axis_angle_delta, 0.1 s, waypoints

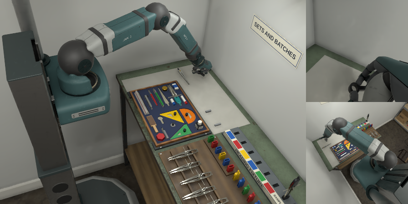R 709 249 857, -8 32 -95, 98 -13 -12, 8, tips 18 31 107, 18 62 108, 7 45 63. Base. Camera -33 -840 1893, 29 66 -70, 93 -38 3

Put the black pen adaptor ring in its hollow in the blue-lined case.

position: -5.8 -3.7 1.5; rotation: 0.43 -0.09 -0.90 5.1; gripper: 0.0; thumb: 0.0 0.2 -0.2; index: 0.1 -0.6 -0.2; middle: 0.0 0.0 0.0
base: 0.0 0.0 0.0
